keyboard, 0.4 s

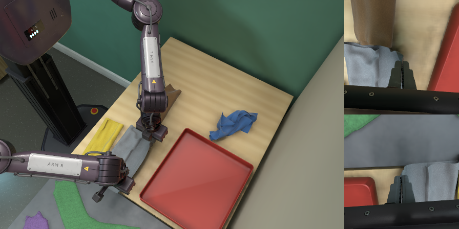R -162 1101 303, 0 100 -1, -87 0 49, 2. L -53 1105 498, 0 100 -1, 87 0 -50, 2. Base. Camera 1957, 2 88 48, 100 -2 0

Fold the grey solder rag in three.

R> a13 r13 w8 k1 l1 x2 L> a13 r11 w8 k1 l1 x2
